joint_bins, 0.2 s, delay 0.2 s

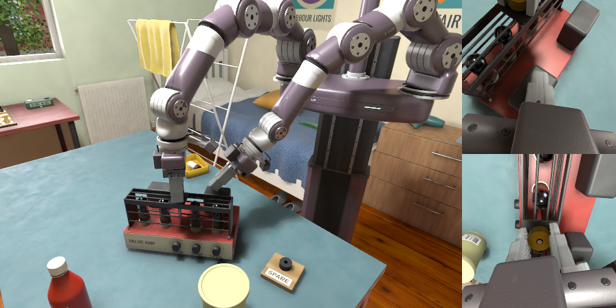R joints 15 58 19 58 -1 45 42, 559 -321 174, 0 -1 -100, -84 -55 0, 29. L joints -51 49 57 41 16 -14 -11, 452 -274 150, 51 -53 -68, -72 -70 0, 0. Torso joints 974. Base. Camera 1017 51 573, -80 -39 -45, -45 90 1

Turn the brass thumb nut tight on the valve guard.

127 129 127 127 126 130 215 66 128 128 128 128 127 128 129 1 128 128 128 128
